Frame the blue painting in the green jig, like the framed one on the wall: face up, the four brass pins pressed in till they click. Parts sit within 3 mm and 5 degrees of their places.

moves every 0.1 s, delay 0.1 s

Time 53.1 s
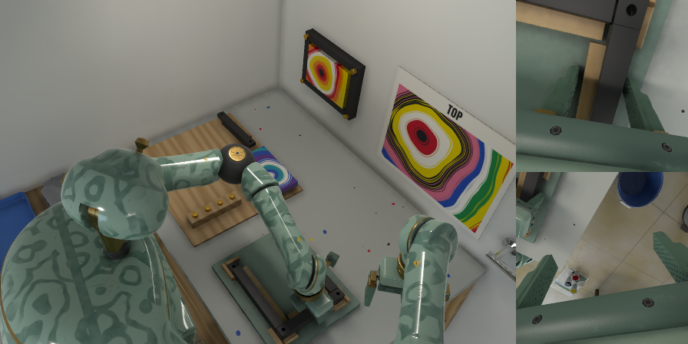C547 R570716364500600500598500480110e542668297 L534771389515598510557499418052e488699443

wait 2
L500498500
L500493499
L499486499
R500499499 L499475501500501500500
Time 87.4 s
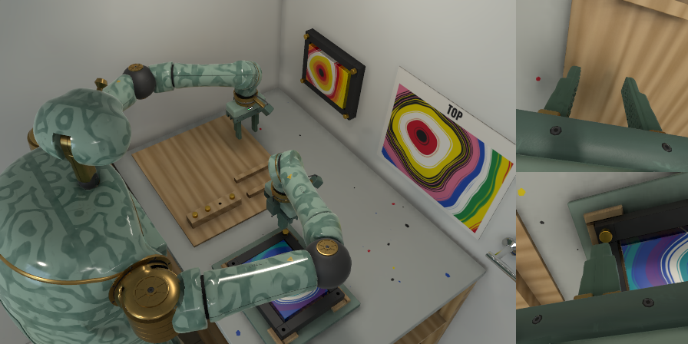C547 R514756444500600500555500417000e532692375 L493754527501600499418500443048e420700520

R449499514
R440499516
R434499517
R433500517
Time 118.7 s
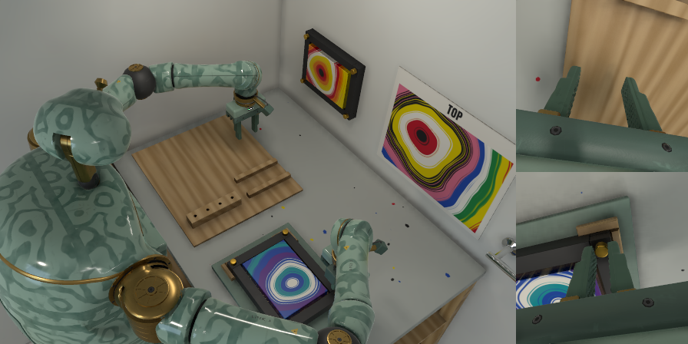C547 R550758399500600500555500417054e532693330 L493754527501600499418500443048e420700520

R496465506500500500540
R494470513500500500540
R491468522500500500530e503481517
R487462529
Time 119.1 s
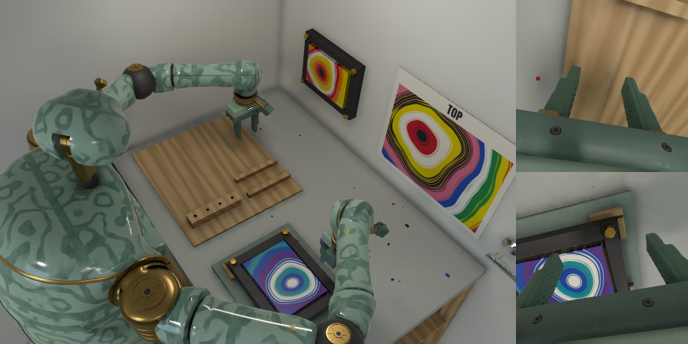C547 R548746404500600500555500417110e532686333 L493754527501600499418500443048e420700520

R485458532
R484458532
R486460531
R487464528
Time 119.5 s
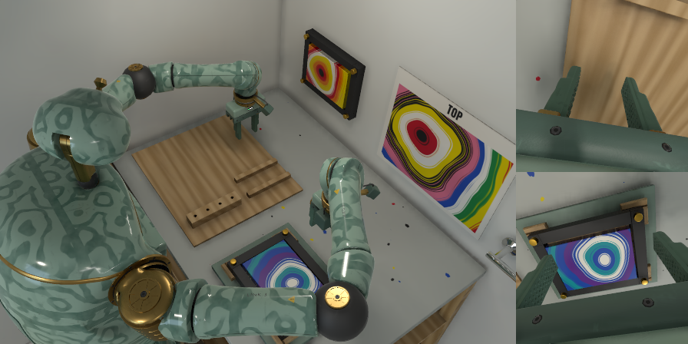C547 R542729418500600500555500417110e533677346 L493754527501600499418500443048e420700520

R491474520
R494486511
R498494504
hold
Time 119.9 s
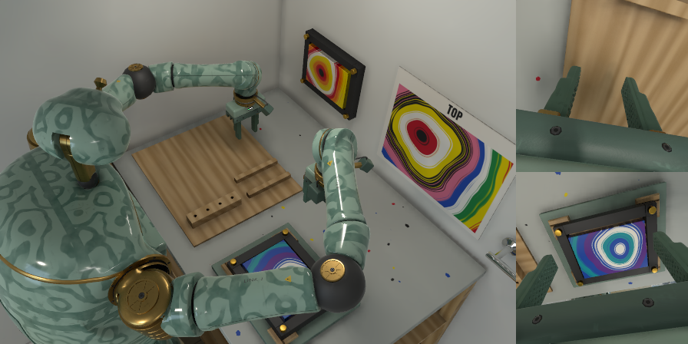C547 R539721424500600500555500417110e532673352 L493754527501600499418500443048e420700520

hold
hold
hold
hold
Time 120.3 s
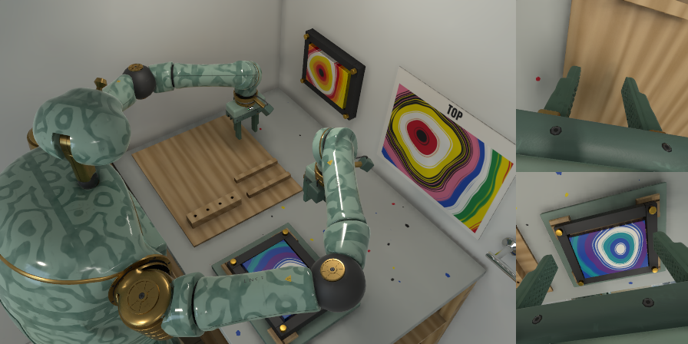C547 R539721424500600500555500417110e532673352 L493754527501600499418500443048e420700520

R500500499
hold
hold
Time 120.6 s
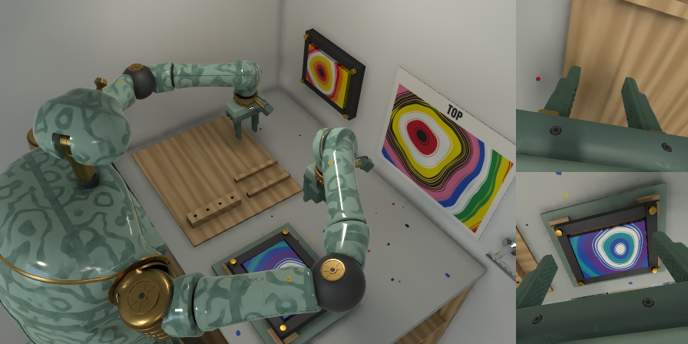C547 R539721424500600500555500417110e532673352 L493754527501600499418500443048e420700520

hold
hold
hold
hold
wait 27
done
